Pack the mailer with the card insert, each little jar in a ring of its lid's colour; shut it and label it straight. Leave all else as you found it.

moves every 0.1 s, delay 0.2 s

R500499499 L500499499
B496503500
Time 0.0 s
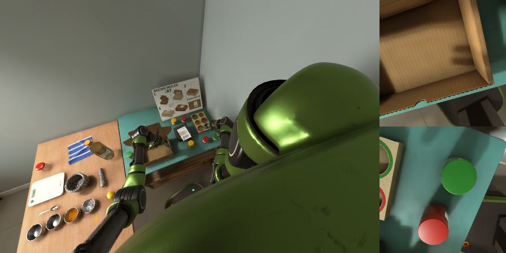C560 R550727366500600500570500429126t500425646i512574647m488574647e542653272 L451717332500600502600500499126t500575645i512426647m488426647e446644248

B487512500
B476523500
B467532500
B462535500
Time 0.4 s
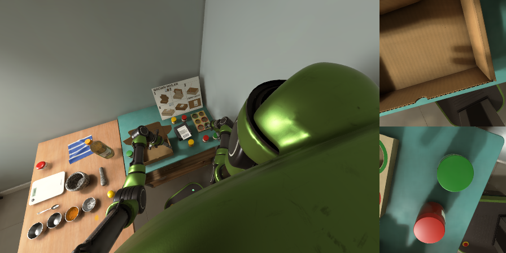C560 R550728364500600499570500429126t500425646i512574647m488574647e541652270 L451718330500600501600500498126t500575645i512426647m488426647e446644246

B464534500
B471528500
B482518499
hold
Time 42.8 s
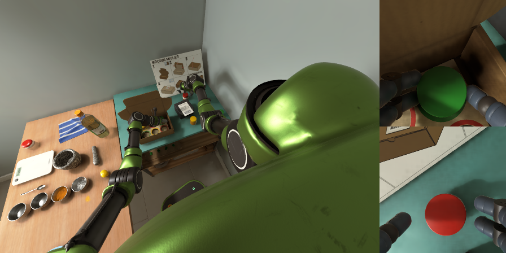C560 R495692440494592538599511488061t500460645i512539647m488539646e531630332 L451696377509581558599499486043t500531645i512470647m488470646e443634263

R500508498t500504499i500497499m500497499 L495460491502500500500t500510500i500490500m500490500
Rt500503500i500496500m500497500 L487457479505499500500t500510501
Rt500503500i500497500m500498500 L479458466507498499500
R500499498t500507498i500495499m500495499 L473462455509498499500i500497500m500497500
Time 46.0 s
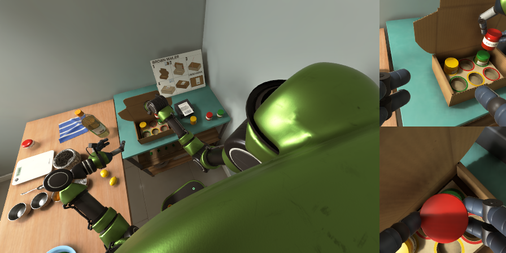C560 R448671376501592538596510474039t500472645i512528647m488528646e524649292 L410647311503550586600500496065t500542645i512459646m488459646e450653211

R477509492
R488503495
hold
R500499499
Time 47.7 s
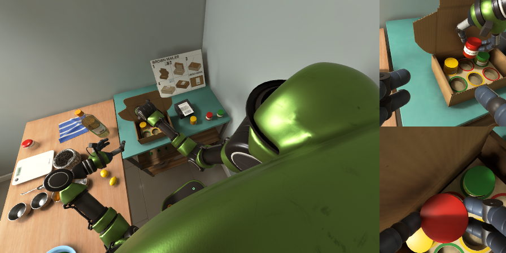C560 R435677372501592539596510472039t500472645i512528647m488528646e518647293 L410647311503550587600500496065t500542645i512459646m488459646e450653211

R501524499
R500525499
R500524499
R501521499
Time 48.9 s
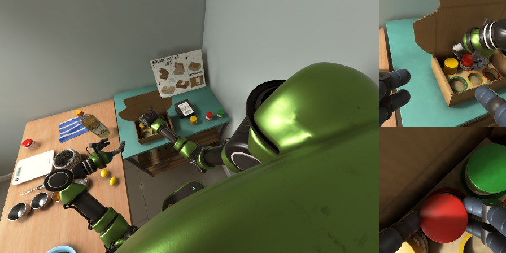C560 R435695372501592539596510472039t500472645i512528647m488527646e519648291 L410647311503550587600500496065t500542645i512459646m488459646e450653211

hold
Rt500506499i500494499m500495499
Rt500501500i500500501m500500501
Rt500499500i500502500m500502500
R501500499t500497500i500503500m500503500
Rt500496500i500504500m500504500
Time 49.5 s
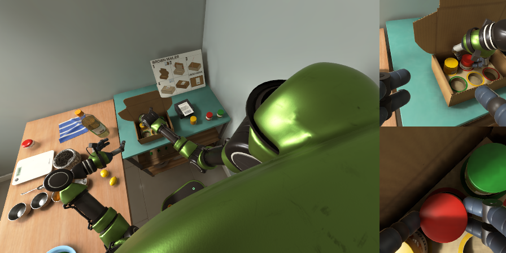C560 R435695372501592539596510472041t500471646i512529647m488528647e519648291 L410647311503550587600500496065t500542645i512459646m488459646e450653211

Rt500495500i500504500m500505500
hold
hold
hold
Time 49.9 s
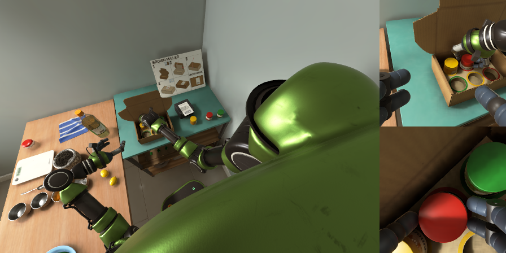C560 R435695372501592539596510472050t500466645i512533647m488533647e519648291 L410647311503550587600500496065t500542645i512459646m488459646e450653211

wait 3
R501494500
R501484500
R503473500t500493500i500507500m500507500
R508464501
R521462503
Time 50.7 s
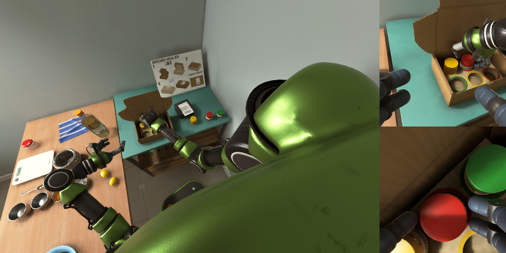C560 R435693372501592539596510472052t500465645i512534647m488534647e519648291 L410647311503550587600500496065t500542645i512459646m488459646e450653211

R538466506500499499500
R553473508501499499500
R561480510501498499500
R564485511501498499500
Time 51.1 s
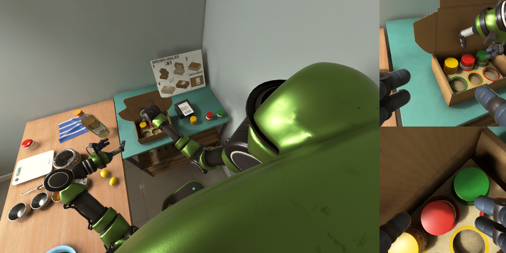C560 R442681373501592539596511473065t500458645i512540647m488541647e522649291 L410647311503550587600500496065t500542645i512459646m488459646e450653211

R564489512
R564492512502499499500
R565495512
R565497512502499499500
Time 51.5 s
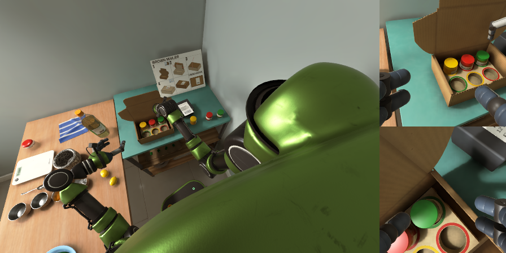C560 R464675377501592540596510475065t500458645i512541647m488541647e532651286 L410647311503550587600500496065t500542645i512459646m488459646e450653211

R565498512502499498500
R565499512
R565500512502499499500
R565501512
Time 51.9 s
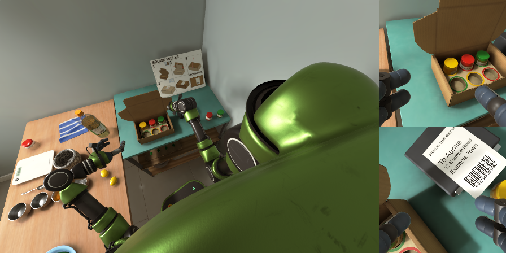C560 R487674382501591542597510477065t500458645i512541647m488541647e539652280 L410647312503550587600500496065t500542645i512459646m488459646e450653211

R564502512502499499500
R564503512502499499500
R564505511502499499500
R565506511502499499500
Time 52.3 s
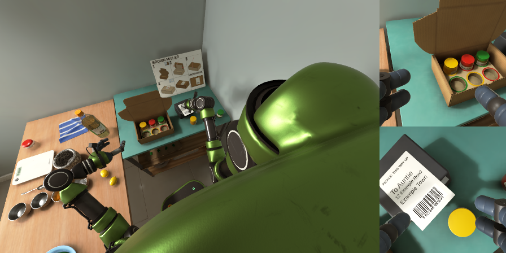C560 R510674386501590544597510478065t500458645i512541647m488541647e541653277 L410647312503550587600500496065t500542645i512459646m488459646e450653211

R565508511502499499500
R564511511502499499500
R563514510503499499500
R559517509
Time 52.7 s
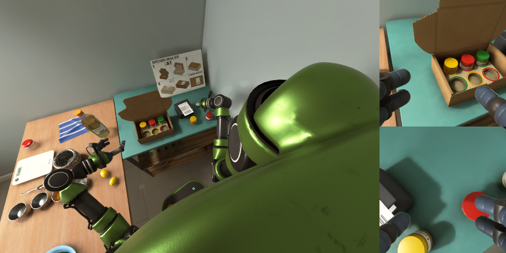C560 R536677391500588547598510481065t500458645i512541647m488541647e543652280 L410647312503550587600500496065t500542645i512459646m488459646e450653211

R554519508503499500500
R543519506
R531516504
R518510502501500499500
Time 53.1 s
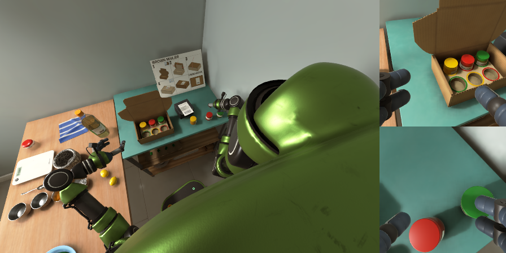C560 R554682395499587549598511482065t500458645i512541647m488541647e546652283 L410647312503550587600500496065t500542645i512459646m488459646e450653211

R509504501
hold
hold
hold
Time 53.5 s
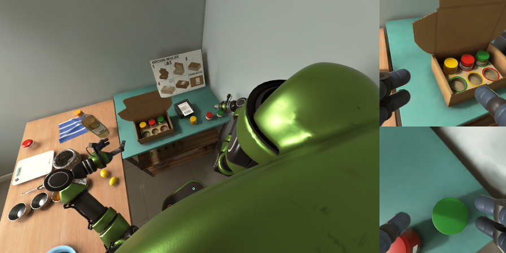C560 R563687396499586550598511483065t500458645i512541647m488541647e547652286 L410647312503550586600501496065t500542645i512459646m488459646e450653211

hold
hold
R499499498
hold
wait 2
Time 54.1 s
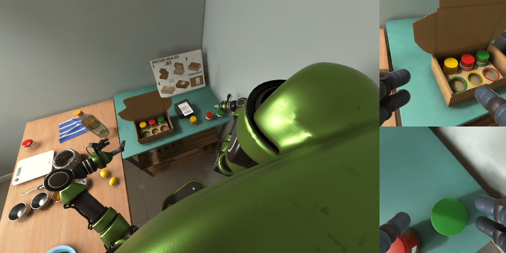C560 R563687396500586551598510483065t500458645i512541647m488541647e547652286 L410647312503550586600501496065t500542645i512459646m488459646e450653211

R501505499
R502510498500499500500
R502515498
R502517498t500504500i500496500m500496500
R501516499t500512500i500488500m500488500
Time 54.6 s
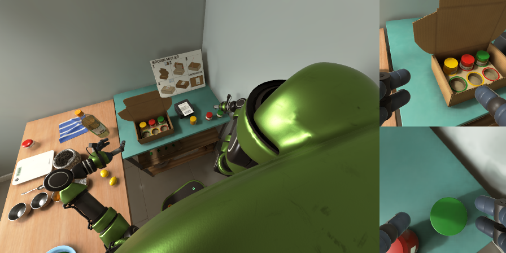C560 R563689396500586551598510483065t500458645i512541647m488541647e547652286 L410647312503550586600501496065t500542645i512459646m488459646e450653211

R501514499t500512500m500488500
R500511499t500504500i500497500m500497500
R500509498t500505499i500496499m500496499
R500505499t500504500i500496500m500496500
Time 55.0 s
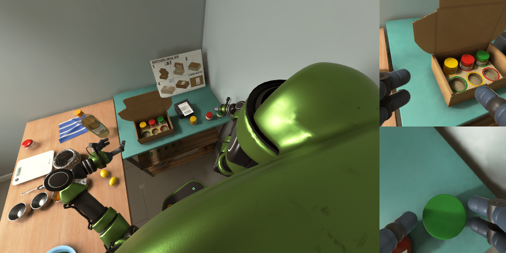C560 R563695396499586551598510484047t500467646i512532647m488532647e547652285 L410647312503550586600501496065t500542645i512459646m488459646e450653211

R500502499t500503499i500497499m500497499
Rt500507498i500494499m500495499
Rt500512497i500491498m500492498
Ri500491498
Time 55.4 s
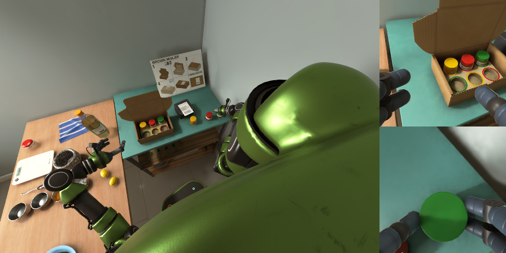C560 R563697396499586551598510484041t500470645i512529647m488529646e547652285 L410647312503550587600501496065t500542645i512459646m488459646e450653211

R500498499t500512497i500489498m500491498
R500490499m500490498
R499480499
R493467497501498500500
R485460494501495500500
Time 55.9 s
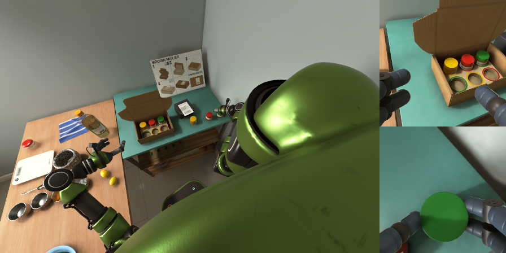C560 R563696396499586550598510484039t500472645i512529647m488528646e547652285 L410647312503550586600500496065t500542645i512459646m488459646e450653211

R470461489500491500500
R456466485500489500500
R446473482500487501500
R442479481500487501500
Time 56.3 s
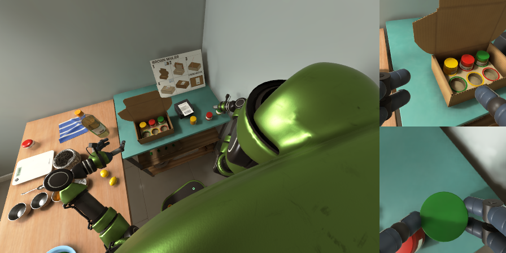C560 R558684394497586551599510489039t500472645i512529647m488528646e546652284 L410647312503550586600501496065t500542645i512459646m488459646e450653211

R440484480500486501500
R439489480500487500500
R439492479500487500500
R439494479500487501500
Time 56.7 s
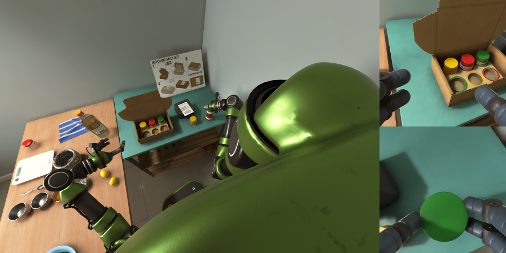C560 R538676388489586549599510504039t500472645i512529647m488528646e544652280 L410647312503550586600501496065t500542645i512459646m488459646e450653211

R439494479500487501500
R439496479500488501500
R439497480500488501500
R439498479500488501500
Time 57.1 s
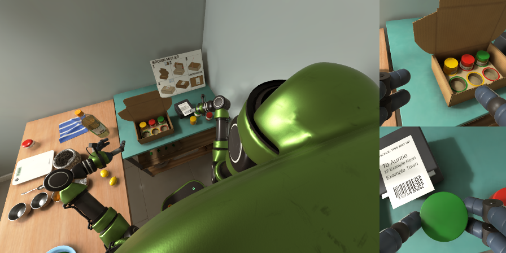C560 R513674380481586547597510522039t500472645i512529647m488528646e542653275 L410647312503550586600501496065t500542645i512459646m488459646e450653211

R439498479500487501500
R439498479500487501500
R439498479500487501500
R439499479500488501500
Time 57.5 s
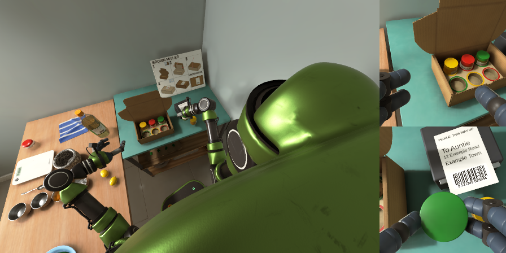C560 R494673373475586544593510534039t500472645i512529647m488528646e542653274 L410647312503550586600501496065t500542645i512459646m488459646e450653211

R439500479500488501500
R439501479500487501500
R439502479500487501500
R439502478500487501500
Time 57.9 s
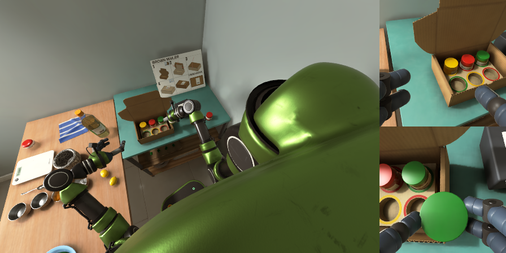C560 R469673365468586539586510549039t500472645i512529647m488528646e539652279 L410647312503550586600500496065t500542645i512459646m488459646e450653211

R439503478500488501500
R440503479500488501500
R444504480500488501500
R450503482500489501500
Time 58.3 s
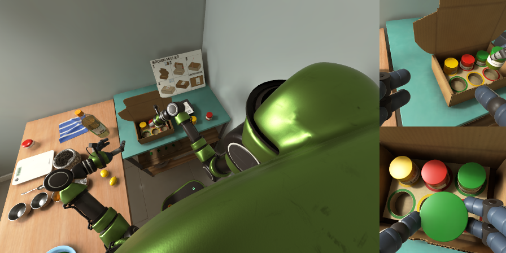C560 R449675358463586534579510561039t500472645i512529647m488528646e534652283 L410647312503550586600500496065t500542645i512459646m488459646e450653211

R462502486500492500500
R474501491500495500500
R487500495500497501500
R495499497
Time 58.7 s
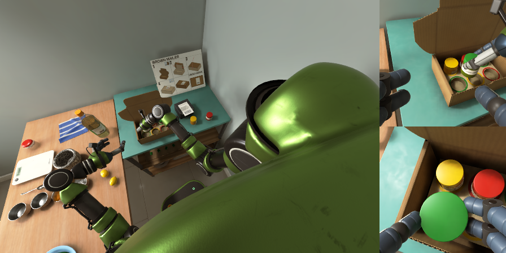C560 R431676352458586529570510570039t500472645i512529647m488528646e527650289 L410647311503550586600500496065t500542645i512459646m488459646e450653211

hold
hold
hold
hold
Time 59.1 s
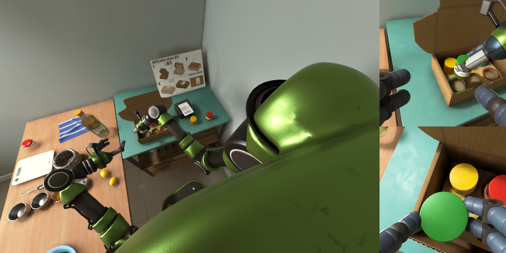C560 R427676350457586528568511572039t500472645i512529647m488528646e525649290 L410647311503550587600500496065t500542645i512459646m488459646e450653211

hold
R501499500
R502499500
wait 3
R501506499
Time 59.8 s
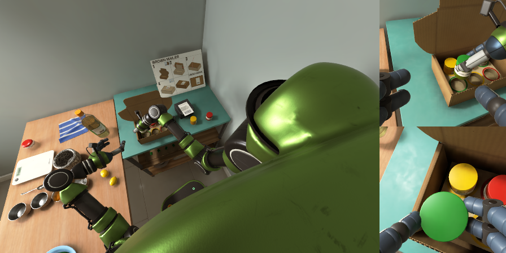C560 R428676351457586528568511572039t500472645i512529647m488528646e525649290 L410647311503550587600500496065t500542645i512459646m488459646e450653211

R501513499
R501520499
R501523500
R501525499
R501524499
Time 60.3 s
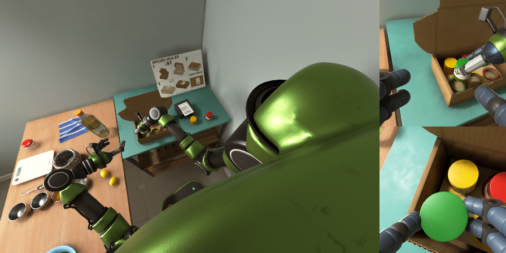C560 R428681351457586528568511572039t500472645i512529647m488528646e525650289 L410647311503550587600500496065t500542645i512459646m488459646e450653211

R501520499
R501517500
R501514500
R501511499i500488497m500491498
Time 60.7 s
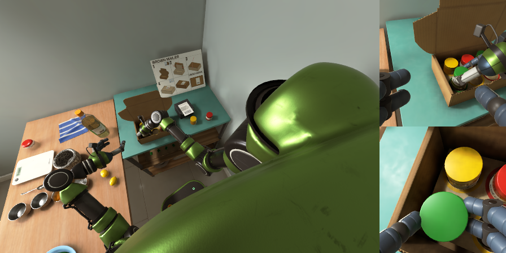C560 R428689350457586527568511572039t500472645i512529647m488528646e526650288 L410647311503550587600500496065t500542645i512459646m488459646e450653211

R501509499
R500506499
hold
hold
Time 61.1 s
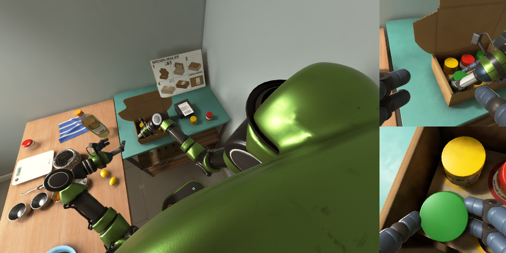C560 R428694351457586527568511572039t500472645i512529647m488528646e526650288 L410647311503550587600500496065t500542645i512459646m488459646e450653211

R501500499
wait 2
Rt500506499i500494499m500495499 L497499507
Rt500501500i500500501m500499500 L494499515
Rt500499500i500502500m500502500 L491499523
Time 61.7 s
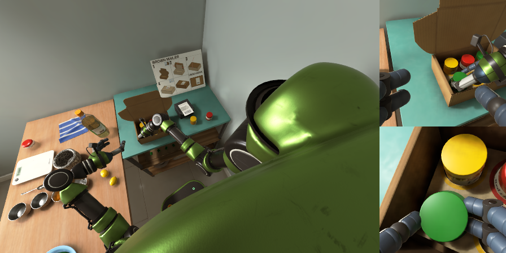C560 R428695351457586528568511572039t500472645i512529647m488528646e526650288 L410647312503550587600500496065t500542645i512459646m488459646e450653211

R501499500t500498500i500503500m500503500 L490500526
R501491500t500497500i500504500m500504500 L492500523500501499500
R501480500t500500499i500500499m500500499 L494500517
R503469500t500492500i500507500m500508500 L497499509500500500500
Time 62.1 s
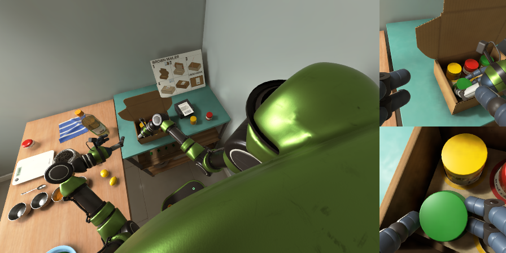C560 R428695351457586528568511572043t500470645i512531647m488530646e526650288 L407647319503550587600500496065t500542645i512459646m488459646e445652216

R508464502500502499500t500490501i500509500m500509501
R523466508501505499500t500491501m500509501
R539473515501508498500
R551481520501510498500t500498500
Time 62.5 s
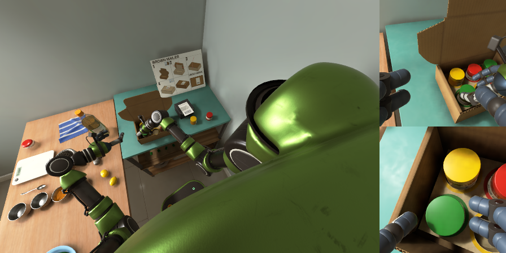C560 R429686351457586528569511572056t500463645i512537647m488536646e527650288 L405647323504550586600500496065t500542645i512459646m488459646e442651219

R556488522501511498500 L501499500
R558493522501511498500
R558496522501510498500
R558498522501510498500
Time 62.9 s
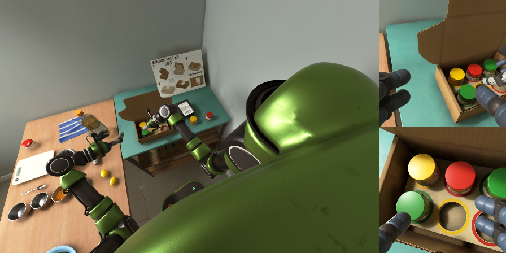C560 R447678359463587534577508563065t500459646i512541647m488541647e534652284 L405647323504550586600500496065t500542645i512459646m488459646e442651219

R558500522501510498500
R558501522502510498500
R558503522502510498500
R558504522502510497500
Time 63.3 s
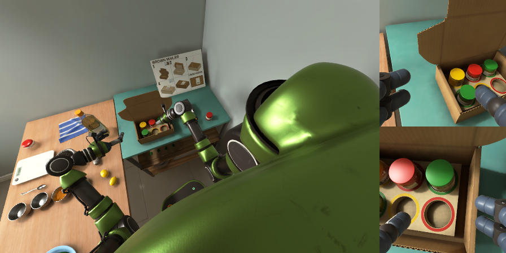C560 R465678366468587538584507554065t500458646i512541647m488541647e538652281 L405647323504550586600500496065t500542645i512459646m488459646e442651219

R558506522501510497500
R558509522501510497500
R557511521501511497500
R551514518501510498500
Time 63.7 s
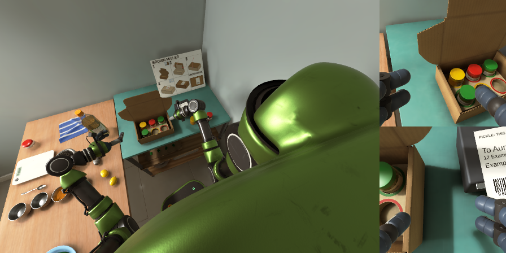C560 R486679374475587543590504544065t500458646i512541647m488541647e541652278 L405647323504550586600500496065t500542645i512459646m488459646e442651219

R543516515501509498500
R531515511501507498500
R521512507501505498500
R511506503501503499500
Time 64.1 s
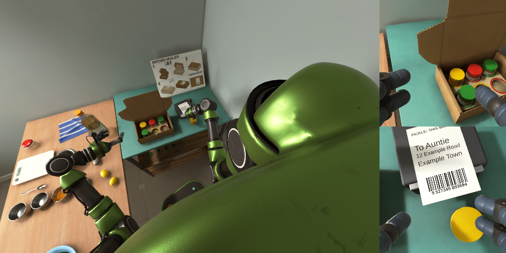C560 R505684381482587546594502533065t500458646i512541647m488541647e542653277 L405647323504550586600500496065t500542645i512459646m488459646e442651219

hold
hold
hold
hold
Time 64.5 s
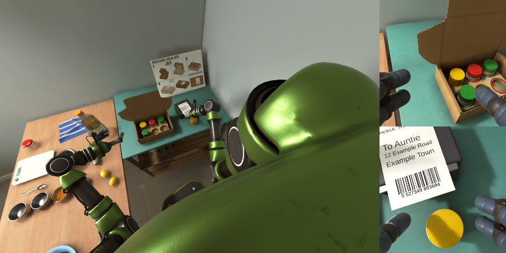C560 R510687383486587548596500528065t500458646i512541647m488541647e542653277 L405647323504550586600500496065t500542645i512459646m488459646e442651219

hold
hold
R499499499
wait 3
R502504496
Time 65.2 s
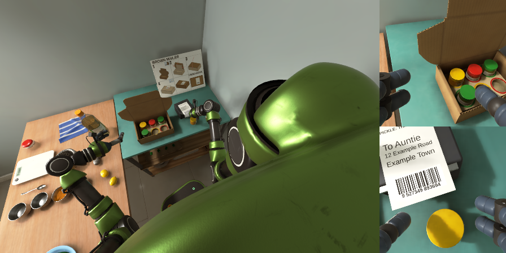C560 R510687383486587548596500528065t500458646i512541647m488541647e542653277 L405647323504550586600500496065t500542645i512459646m488459646e442651219

R503509493
R504514491
R503517492t500504500i500496500m500496500
R502517494t500512500i500488500m500488500
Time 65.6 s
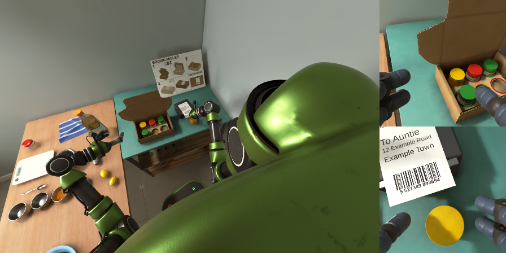C560 R510689382486587548596500528065t500458646i512541647m488541647e542653275 L405647323504550586600500496065t500542645i512459646m488459646e442651219

R501516497t500512500i500488500m500488500
R501513498t500504500i500497500m500497500
R501510499t500505499i500496499m500496499
R501506499t500509497i500493498m500493498
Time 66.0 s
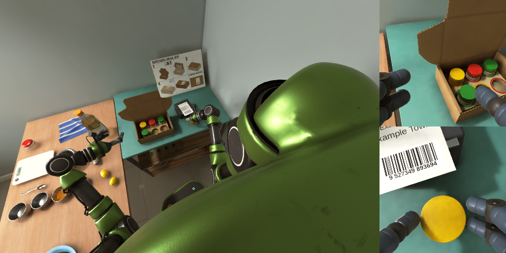C560 R511696381486587548596500528045t500469646i512531647m488531647e542653273 L405647323504550586600500496065t500542645i512459646m488459646e442651219

Rt500514497i500489498m500489498
Rt500512497
Rt500512497i500490498m500490498
hold
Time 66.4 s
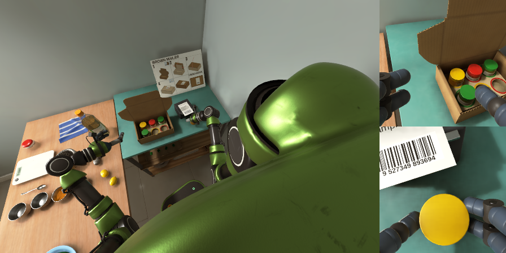C560 R511698381486587548596500528039t500472645i512529646m488528646e542653273 L405647323504550586600500496065t500542645i512459646m488459646e442651219

R500498499
R500490499
R500479499
R496467495500499500500
R490461489500497500500
R476461481500493500500
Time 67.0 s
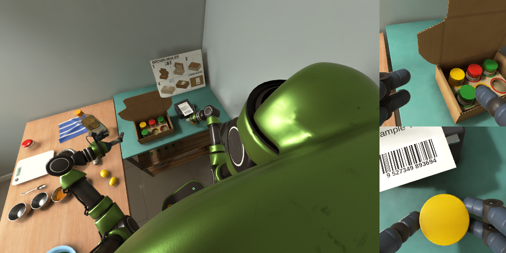C560 R511695380486587548596500528039t500472645i512528646m488528646e542653272 L405647323504550586600500496065t500542645i512459646m488459646e442651219

R462465475500490500500
R450471475500488500500
R444477477500488500500
R440482481500487501500
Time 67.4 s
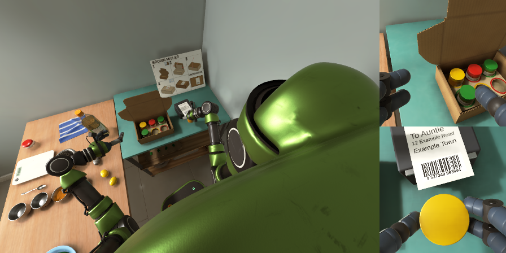C560 R504682375483587547594500535039t500472645i512528646m488528646e542653272 L405647323504550586600500496065t500542645i512459646m488459646e442651219

R438486483500487501500
R437491483500486501500
R437496483500486501500
R437501483500486501500
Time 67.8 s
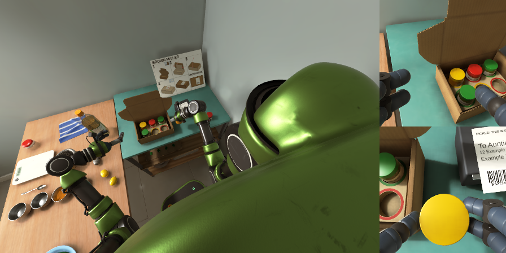C560 R483675368476587544587499549039t500472645i512528646m488528646e541653275 L405647323504550586600500496065t500542645i512459646m488459646e442651219

R437503483500486501500
R442505484500487501500
R449506485500488501500
R461505488500491500500
